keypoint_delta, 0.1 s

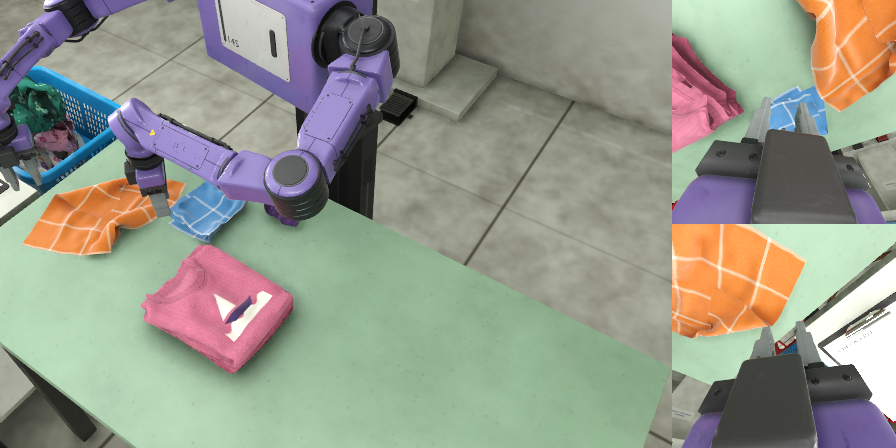R -653 927 914, 0 100 0, -93 0 -36, 34. L -359 935 856, 1 100 1, -25 -1 97, 36. Base. Camera 1835, 0 76 65, 100 0 0

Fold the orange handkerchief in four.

R504510482497499506502499496 L478507487509500499487499496 B500500500
